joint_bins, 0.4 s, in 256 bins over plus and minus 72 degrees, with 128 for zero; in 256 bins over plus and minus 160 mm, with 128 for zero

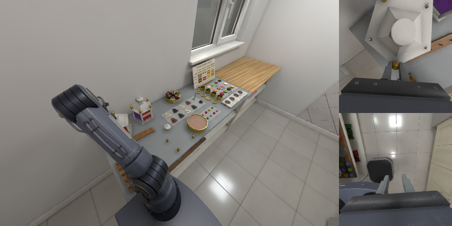R joints -27 -10 -30 118 -27 72 6, 300 -309 314, 0 0 -100, 0 -100 0, 35. L joints 115 26 32 85 -19 54 -30, 46 679 159, 0 -1 -100, 76 -66 0, 18. Torso joints 561. Base. Head 47 46. Camera 25 60 796, 47 51 -72, 74 -68 0

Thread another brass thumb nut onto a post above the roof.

128 128 128 128 128 128 128 82 130 128 131 129 126 128 44 34 128 128 128 128 128 128
